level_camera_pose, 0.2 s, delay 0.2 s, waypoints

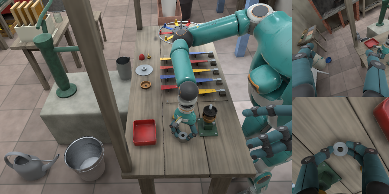R 87 806 558, -7 99 -12, -82 1 58, 30, tips 0 -25 145, 12 21 146, -12 23 146. L 185 389 278, -90 42 9, 27 39 88, 126, tips 0 75 145, 12 -74 147, -12 -74 147. Camera 1657, -6 71 70, 100 9 0
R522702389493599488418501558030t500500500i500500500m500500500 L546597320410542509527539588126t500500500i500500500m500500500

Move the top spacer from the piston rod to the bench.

R522696390493599488418502558038t500495500i500505500m500505500
